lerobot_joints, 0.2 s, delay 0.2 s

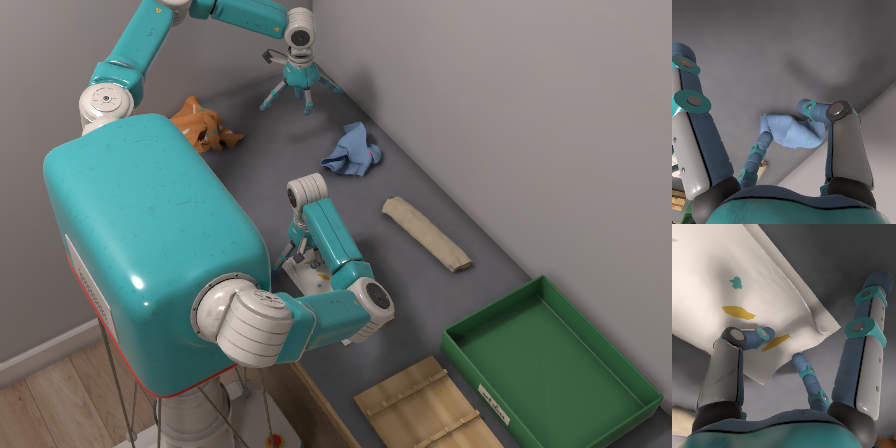R joints 54 3 -64 86 -132 98 172, 346 53 14, 0 2 -100, 0 100 2, 32, tips 0 -23 123, 93 0 112, 0 23 123, -96 0 108. L joints 91 65 -103 83 -73 67 107, 528 362 150, 1 -1 -100, 24 97 0, 44, tips 0 29 123, 96 0 108, 0 -28 123, -95 0 110. Torso joints 433. Base. Camera -270 -937 1484, 37 53 -76, 83 -55 2
{"right_j1.pos": 53.5, "right_j2.pos": 3.1, "right_j3.pos": -64.3, "right_j4.pos": 86.0, "right_j5.pos": -131.7, "right_j6.pos": 97.7, "right_j7.pos": 171.8, "right_grip.pos": 25, "right_thumb_x.pos": 0.0, "right_thumb_y.pos": -22.9, "right_thumb_z.pos": 122.9, "right_index_x.pos": 92.8, "right_index_y.pos": 0.0, "right_index_z.pos": 111.5, "right_middle_x.pos": 0.0, "right_middle_y.pos": 22.5, "right_middle_z.pos": 123.0, "right_ring_x.pos": -96.4, "right_ring_y.pos": 0.0, "right_ring_z.pos": 108.4, "left_j1.pos": 91.4, "left_j2.pos": 64.9, "left_j3.pos": -102.8, "left_j4.pos": 83.0, "left_j5.pos": -73.4, "left_j6.pos": 66.9, "left_j7.pos": 107.2, "left_grip.pos": 35, "left_thumb_x.pos": 0.0, "left_thumb_y.pos": 28.7, "left_thumb_z.pos": 123.3, "left_index_x.pos": 96.1, "left_index_y.pos": 0.0, "left_index_z.pos": 108.2, "left_middle_x.pos": 0.0, "left_middle_y.pos": -28.5, "left_middle_z.pos": 123.1, "left_ring_x.pos": -95.1, "left_ring_y.pos": 0.0, "left_ring_z.pos": 109.6, "t1.pos": 433.3, "forward.pos": 0.0, "left.pos": 0.0, "turn_left.pos": 0.0}

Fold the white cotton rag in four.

{"right_j1.pos": 53.2, "right_j2.pos": 3.7, "right_j3.pos": -64.3, "right_j4.pos": 86.8, "right_j5.pos": -131.6, "right_j6.pos": 97.8, "right_j7.pos": 171.8, "right_grip.pos": 16, "right_thumb_x.pos": 0.0, "right_thumb_y.pos": -16.9, "right_thumb_z.pos": 122.9, "right_index_x.pos": 96.2, "right_index_y.pos": 0.0, "right_index_z.pos": 108.2, "right_middle_x.pos": 0.0, "right_middle_y.pos": 15.3, "right_middle_z.pos": 123.0, "right_ring_x.pos": -96.7, "right_ring_y.pos": 0.0, "right_ring_z.pos": 108.5, "left_j1.pos": 91.4, "left_j2.pos": 64.8, "left_j3.pos": -102.8, "left_j4.pos": 83.0, "left_j5.pos": -73.4, "left_j6.pos": 67.0, "left_j7.pos": 107.2, "left_grip.pos": 35, "left_thumb_x.pos": 0.0, "left_thumb_y.pos": 28.7, "left_thumb_z.pos": 123.4, "left_index_x.pos": 97.0, "left_index_y.pos": 0.0, "left_index_z.pos": 108.7, "left_middle_x.pos": 0.0, "left_middle_y.pos": -29.1, "left_middle_z.pos": 123.1, "left_ring_x.pos": -96.6, "left_ring_y.pos": 0.0, "left_ring_z.pos": 108.1, "t1.pos": 433.3, "forward.pos": 0.2, "left.pos": 0.0, "turn_left.pos": 0.0}
